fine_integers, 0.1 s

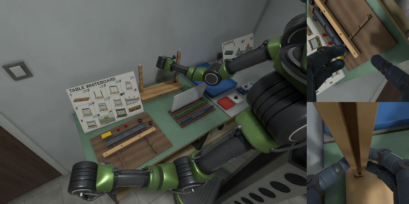R 646 -369 150, -38 -64 -67, -88 48 4, 17, tips 0 -17 145, 12 17 146, -12 17 147. L 474 496 179, 29 -54 -79, -21 77 -61, 37, tips 0 28 145, 12 -27 146, -12 -27 146. Base. Camera 183 557 874, 40 -55 -73, -80 -60 1
64591,-36920,15035,12216,-20183,4994,1659,0,-1667,14492,1152,1713,14593,-1152,1691,14665,47350,49559,17908,-4422,27494,-9063,3745,0,2800,14525,1151,-2655,14613,-1151,-2655,14613,0,0,0

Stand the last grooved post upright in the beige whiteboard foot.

64627,-37068,14785,12210,-20188,5061,184,0,-232,13965,1152,559,14142,-1151,334,14171,47336,49569,17899,-4421,27494,-9071,3751,0,2826,14531,1151,-2690,14621,-1152,-2689,14621,3,15,5
